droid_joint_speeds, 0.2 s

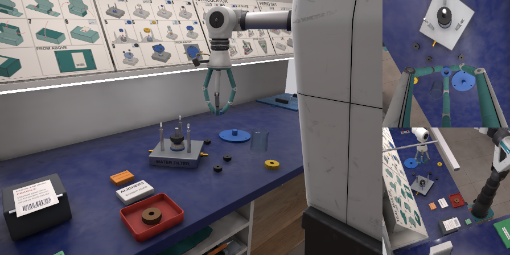R joints 84 55 -83 82 -94 91 -106, 574 -316 151, 1 1 -100, 67 -74 0, 21, tips 0 -16 198, 14 8 198, -16 10 199. Torso joints 452. Base. Camera -56 272 408, 75 -56 -35, -60 -80 -2

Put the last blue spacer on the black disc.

[0.19, -0.53, -0.13, -0.16, 0.08, 0.05, 0.38, 0.96, 0.000, 0.000, 0.000, 0.000, 0.000, 0.000, 0.000, 0.000, 0.000, 0.000, 0.000, 0.000, 0.00]
